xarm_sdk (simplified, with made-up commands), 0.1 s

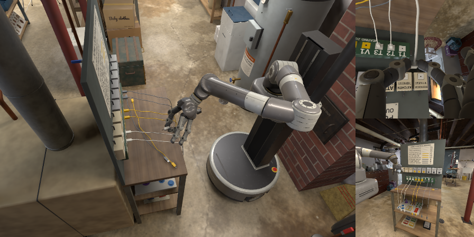R 690 52 1051, 69 12 -71, -11 99 6, 8, tips 0 -18 175, 30 94 176, 0 14 178, -30 95 176. Base. Camera 893 680 1919, -23 -59 -77, -95 32 3
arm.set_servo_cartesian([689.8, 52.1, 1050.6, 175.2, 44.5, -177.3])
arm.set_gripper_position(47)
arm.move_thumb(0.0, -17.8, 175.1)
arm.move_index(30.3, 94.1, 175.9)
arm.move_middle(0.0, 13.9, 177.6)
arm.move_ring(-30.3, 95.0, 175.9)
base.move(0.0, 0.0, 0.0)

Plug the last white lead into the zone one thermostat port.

arm.set_servo_cartesian([722.5, 49.0, 1019.8, 175.2, 44.9, -180.2])
arm.set_gripper_position(0)
arm.move_thumb(0.0, 1.3, 166.7)
arm.move_middle(0.0, -17.0, 161.3)
arm.move_ring(-30.3, 94.5, 176.4)
base.move(0.2, 0.0, 0.0)
